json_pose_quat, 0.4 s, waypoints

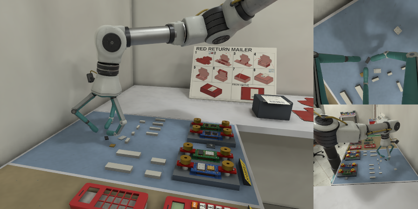R 597 -222 4, 14 -2 -99, -83 -55 -11, 32, tips 0 -22 167, 19 11 168, -19 11 167. Base. Camera 308 315 298, 21 -93 -30, -97 -22 2
{"arm": {"position": [0.597, -0.222, 0.004], "rotation": [0.025, -0.879, 0.471, -0.066], "gripper": 0.032, "thumb": [0.000, -0.022, 0.167], "index": [0.019, 0.011, 0.168], "middle": [-0.019, 0.011, 0.167]}, "base": [0.000, 0.000, 0.000]}

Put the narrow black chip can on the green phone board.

{"arm": {"position": [0.600, -0.221, -0.020], "gripper": 0.031, "thumb": [0.000, -0.022, 0.166], "index": [0.020, 0.010, 0.168], "middle": [-0.020, 0.011, 0.167]}}
